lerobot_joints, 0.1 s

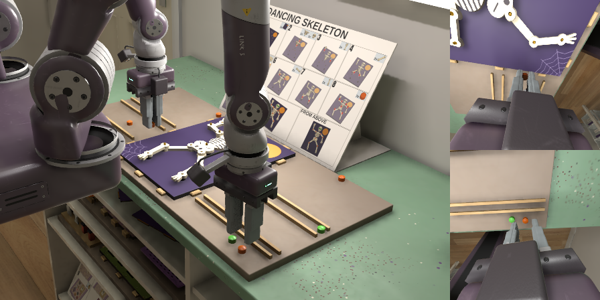R joints 32 19 32 126 3 3 -44, 272 -322 60, 1 0 -100, 14 -99 0, 30. L joints -13 14 43 105 -2 19 -75, 358 121 70, -1 1 -100, -100 0 1, 13. Torso joints 705. Base. Camera -231 -925 610, 54 71 -46, 80 -60 2
{"right_j1.pos": 32.5, "right_j2.pos": 18.7, "right_j3.pos": 32.0, "right_j4.pos": 125.7, "right_j5.pos": 3.2, "right_j6.pos": 3.4, "right_j7.pos": -43.5, "right_grip.pos": 32, "left_j1.pos": -13.1, "left_j2.pos": 13.5, "left_j3.pos": 43.5, "left_j4.pos": 104.6, "left_j5.pos": -1.6, "left_j6.pos": 19.3, "left_j7.pos": -75.4, "left_grip.pos": 13, "t1.pos": 704.7, "forward.pos": 0.0, "left.pos": 0.0, "turn_left.pos": 0.0}

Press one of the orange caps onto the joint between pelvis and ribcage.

{"right_j1.pos": 32.5, "right_j2.pos": 18.7, "right_j3.pos": 32.0, "right_j4.pos": 125.6, "right_j5.pos": 3.4, "right_j6.pos": 3.5, "right_j7.pos": -43.8, "right_grip.pos": 32, "left_j1.pos": -20.2, "left_j2.pos": 20.5, "left_j3.pos": 39.6, "left_j4.pos": 95.6, "left_j5.pos": 0.5, "left_j6.pos": 24.8, "left_j7.pos": -70.3, "left_grip.pos": 0, "t1.pos": 704.7, "forward.pos": -0.1, "left.pos": 0.1, "turn_left.pos": 0.0}
